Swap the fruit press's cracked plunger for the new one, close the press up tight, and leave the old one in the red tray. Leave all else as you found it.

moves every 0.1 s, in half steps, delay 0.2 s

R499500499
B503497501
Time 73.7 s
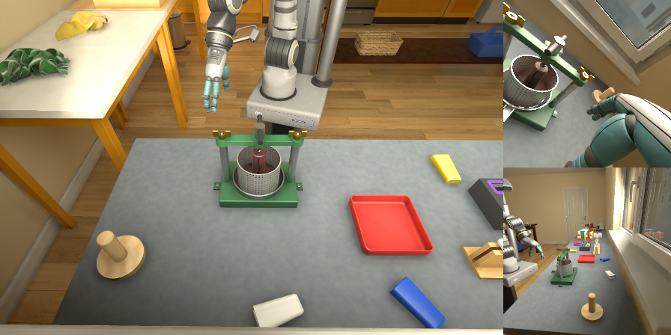C548 R482596394500600500469500405081t513490603i518589604m503590605e529541486

B511490503
B523479506
B535469509
B543462511
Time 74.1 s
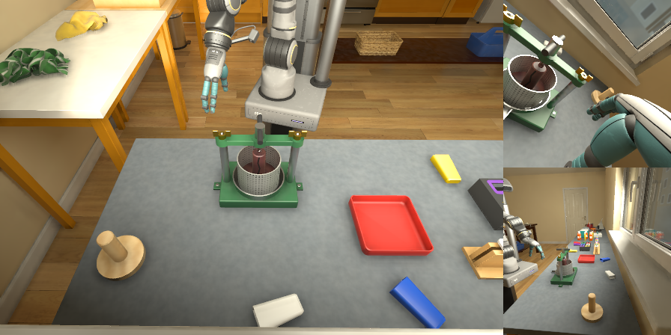C548 R479596391500600500470500405081t513490603i518589604m503590605e524541483

B547458512
B547458512
B544461512
B537467510
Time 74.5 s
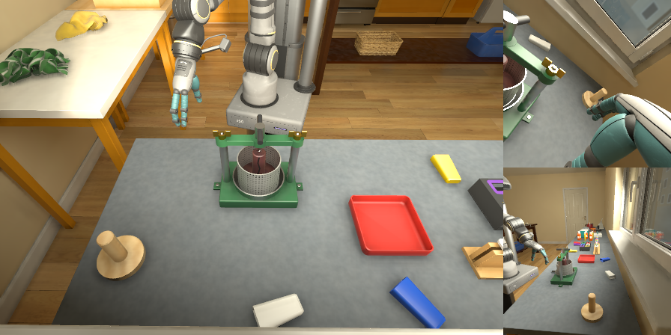C548 R461596377500600500473500404081t513490603i518589604m503590605e504541471

B527475507
B516485504
hold
hold
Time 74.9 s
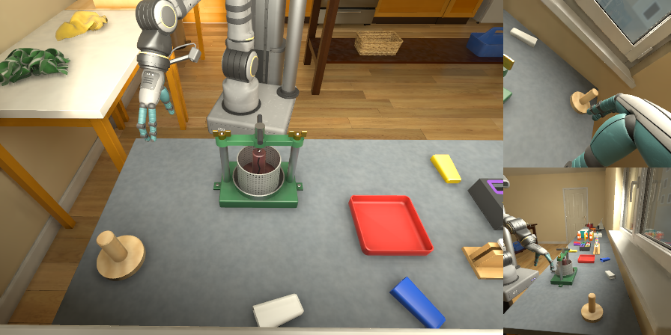C548 R449596368500600500475500403081t513490603i518589604m503590605e491541462

hold
hold
hold
hold
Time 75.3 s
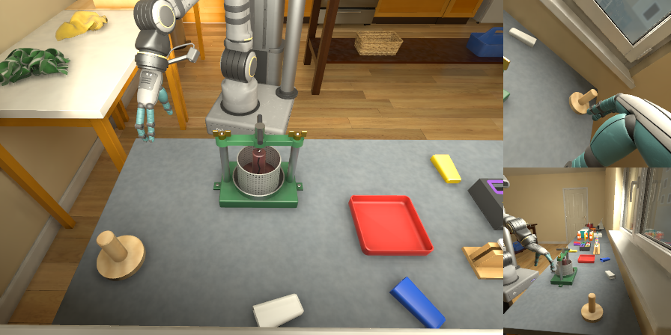C548 R450596368500600500475500403081t513490603i518589604m503590605e491541462

hold
R528494490t500505501i500495501m500494500
R561486480t500511501i500489501m500489500
R591480470i500488501m500488500
R603476466t500513500i500488500m500488500
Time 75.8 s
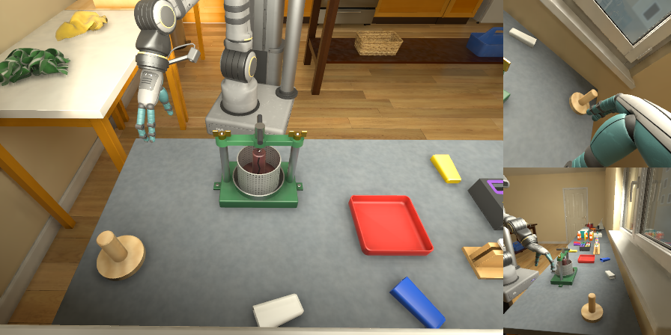C548 R453596367500600500475500403077t513494604i518584605m503585605e491541463

R608476465t500512500i500489500m500488500
R609476463t500505500i500498500m500498500
R600478468t501519498i500488499m500493499
R584482471t500503500i500497500m500496500
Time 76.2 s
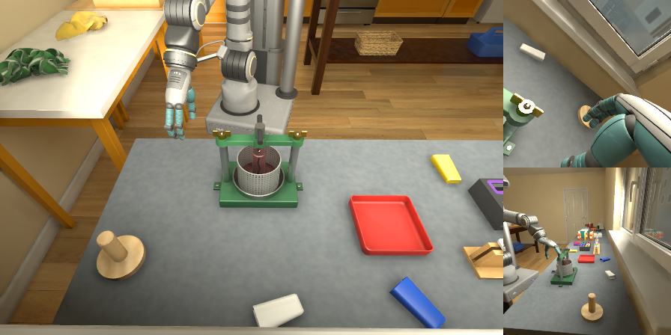C548 R471592361500600500475500403051t513508605i518571606m503571605e493541463

R555488482t501513498i500491499m500494499
Rt500495500i500502500m500499500
hold
hold
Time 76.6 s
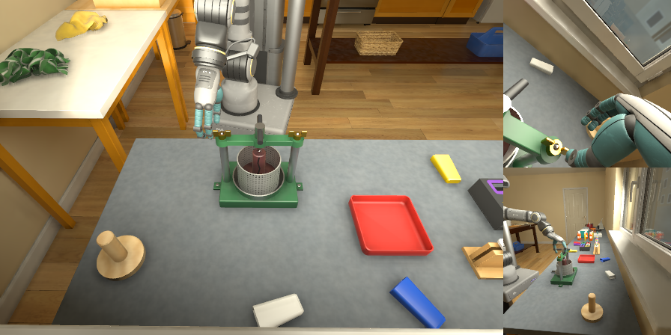C548 R483589357500600500475500403035t513517604i518564605m503567605e493541461

hold
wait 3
R496500498
hold
hold
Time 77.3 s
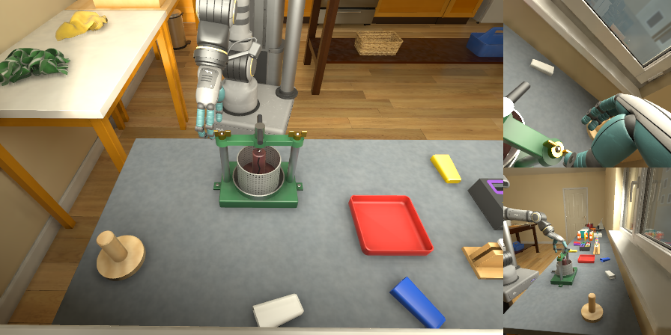C548 R483589357500600500475500403044t513511604i518567605m503568605e493541461

hold
hold
R498514501
R498526504
R499536506
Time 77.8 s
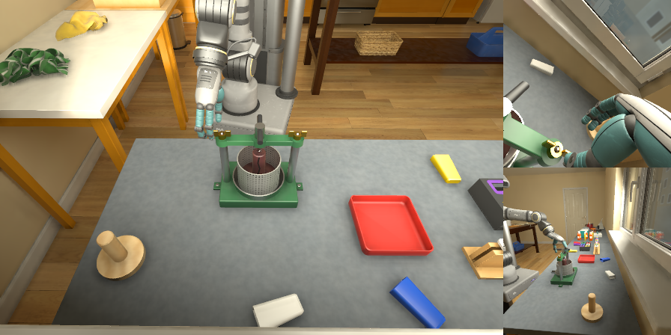C548 R482589357500600500475500403044t513511604i518567605m503568605e493541461

R498534504
R498526501
R497518500
R492510496
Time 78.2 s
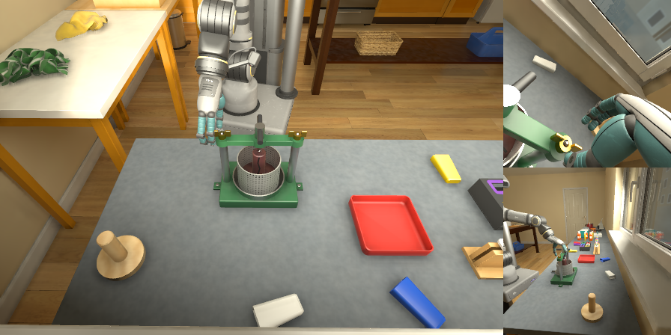C548 R482595358500600500475500403044t513511604i518567605m503568605e494541462

R484504493
R477500478
R478498464
R495498453
